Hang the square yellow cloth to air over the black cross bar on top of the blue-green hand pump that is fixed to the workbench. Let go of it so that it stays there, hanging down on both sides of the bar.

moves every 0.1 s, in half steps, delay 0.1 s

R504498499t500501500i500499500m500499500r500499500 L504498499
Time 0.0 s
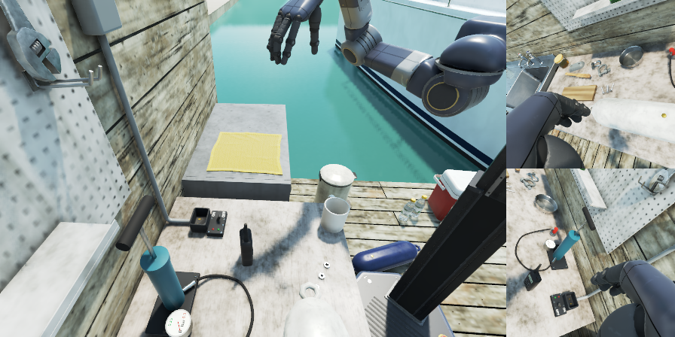C539 R527539407500600500424500434096t515488623i521606624m504606625r487607622l472604602e584546458 L578541292500600500576500565096t515512623i521394624m504394625r487393622l472396602e643531260

R502512508500506500500t500505501i500498501r500498500l500499501
R497532519500514500500t500516504i500492503m500495501r500496500l500497502
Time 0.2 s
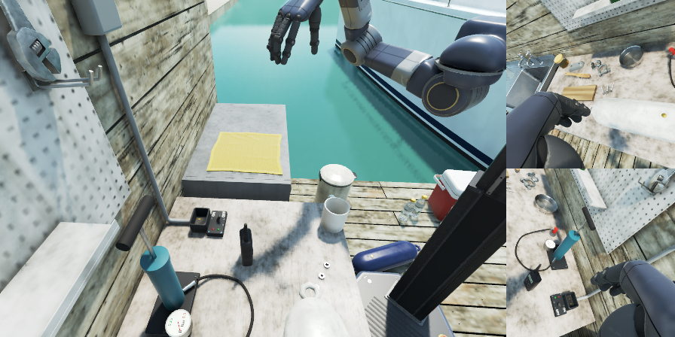C539 R527540408500600500424500435096t515489623i521605624m504606625r487606622l472604602e584546458 L578541292500600500576500565096t515512623i521394624m504394625r487393622l472396602e643531260

R491552531500522500500t500504501i500496501m500499500 L504500501
R487568540500530500500i500499500r500499500l500501500e536546522
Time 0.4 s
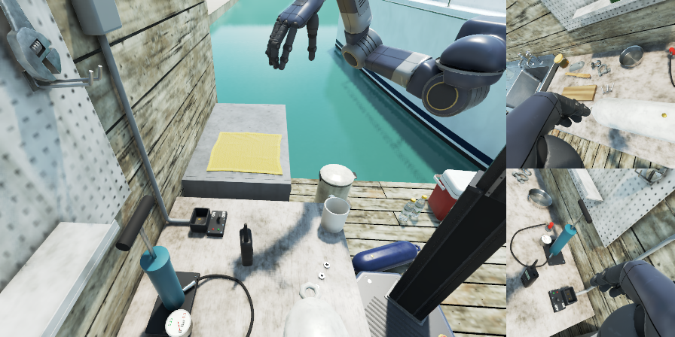C539 R526544410500600500420500440091t515497625i521601626m504604626r488603622l472602603e585549459 L578541291500600500576500565096t515512623i521394624m504394625r487393622l472396602e643531260

R486578545500534500500t500497499i500501499m500497500r500496500l500497502e533554519
R486578545500536502500t500501500i500502499m500496500r500495500e516576506
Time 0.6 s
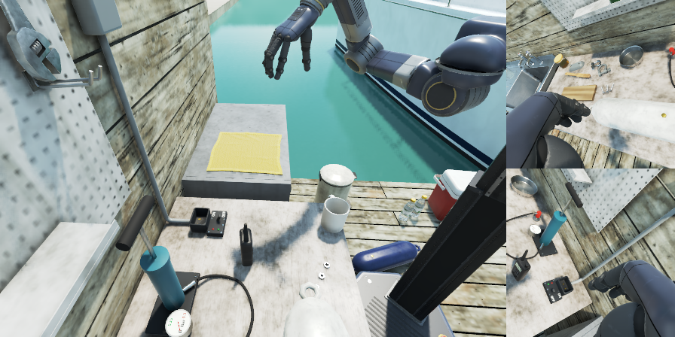C539 R524555416500600500412500453091t515494625i521597627m504604625r488602622l472602604e591557462 L578541292500600500576500565096t515512623i521394624m504394625r487393622l472396602e643532260

R486578545500536502500t500502500i500502499m500495500l500496502e503586495
R486580543500536500500i500503498m500496499r500496500e506586490
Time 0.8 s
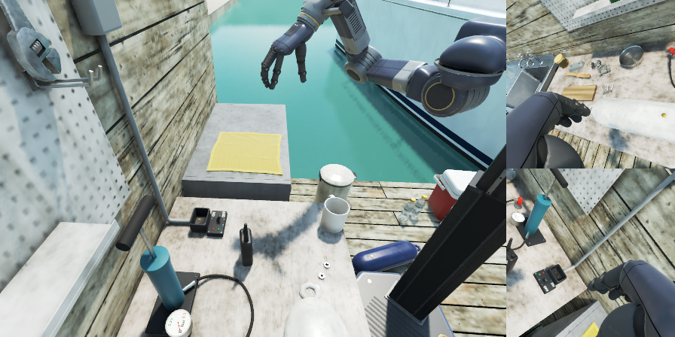C539 R522564421500600500406500466086t515496625i521595627m504600626r488598622l472599605e591567462 L578541292500600500576500565096t515512623i521394624m504394625r487393622l472396602e643531260

R488582544500536500500t500501499i500499498m500496500r500496500l500498501e514578488
R490580544502534500500t500502499i500505498m500495500r500496500e517574487
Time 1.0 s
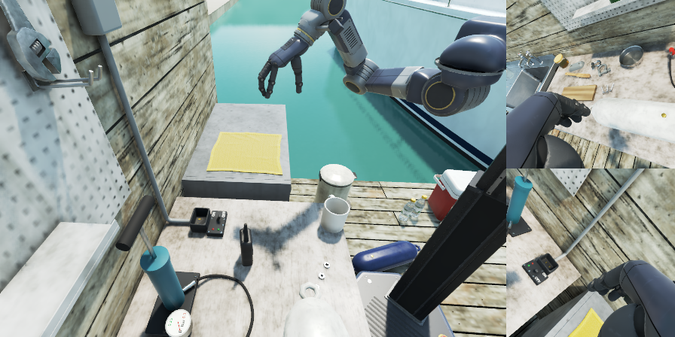C539 R520571425500600499403500476085t515497625i521595627m504598625r488597622l472598606e592572461 L578541292500600500576500565096t515512623i521394624m504394625r487393622l472396602e643531260

R492578543502534500500t500503500i500508498m500495501r500497500l500498501e514576480
R494578543500536502500t500506501i500502500m500498500r500498500l501496502e511580470
